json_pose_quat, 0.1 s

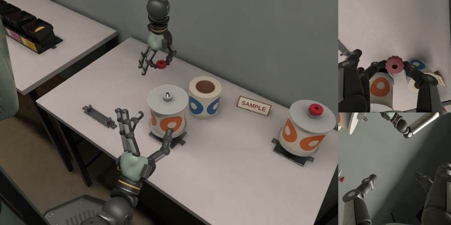R 388 -152 1110, 70 57 42, -66 31 68, 84, tips 0 -51 145, 23 99 133, 0 50 147, -23 102 129. L 581 218 986, 2 -2 -100, 100 -6 2, 33, tips 0 26 144, 23 -79 144, 0 -24 146, -23 -81 144. Base. Camera 216 -582 1682, 30 59 -75, 90 -45 0
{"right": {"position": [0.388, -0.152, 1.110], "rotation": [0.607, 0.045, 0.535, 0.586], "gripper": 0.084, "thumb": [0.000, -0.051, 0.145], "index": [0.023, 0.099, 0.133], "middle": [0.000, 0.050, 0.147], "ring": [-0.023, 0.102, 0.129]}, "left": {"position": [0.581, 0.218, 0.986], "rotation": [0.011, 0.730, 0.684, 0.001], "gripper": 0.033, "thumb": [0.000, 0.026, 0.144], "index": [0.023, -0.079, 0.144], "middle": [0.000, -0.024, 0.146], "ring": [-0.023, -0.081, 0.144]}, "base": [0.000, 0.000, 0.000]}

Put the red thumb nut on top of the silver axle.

{"right": {"index": [0.023, 0.102, 0.130], "middle": [0.000, 0.051, 0.147]}, "left": {"position": [0.572, 0.192, 1.015], "rotation": [0.007, 0.578, 0.816, -0.007], "gripper": 0.018, "thumb": [0.000, 0.010, 0.140], "index": [0.023, -0.078, 0.145], "middle": [0.000, 0.001, 0.137], "ring": [-0.023, -0.078, 0.145]}}
